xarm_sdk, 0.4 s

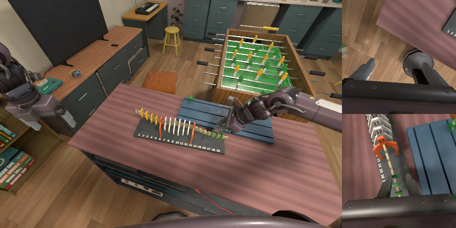R 488 -270 129, 27 45 -85, 85 -52 0, 32. L 471 366 266, 0 0 -100, 0 -100 0, 110. Base. Head -7 50. Camera 132 -9 678, 64 -7 -77, -11 -99 0
right.set_servo_cartesian([488.4, -270.2, 129.2, -179.8, -31.9, 58.4])
right.set_gripper_position(248)
left.set_servo_cartesian([471.3, 365.9, 266.1, 180.0, 0.1, 0.0])
left.set_gripper_position(850)
base.move(0.0, 0.0, 0.0)
head.move(-6.5, 49.8)

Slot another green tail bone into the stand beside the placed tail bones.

right.set_servo_cartesian([505.1, -301.0, 128.8, -179.8, -32.0, 41.4])
left.set_servo_cartesian([471.4, 365.9, 266.0, 180.0, 0.2, 0.0])
base.move(0.1, 0.1, 0.0)
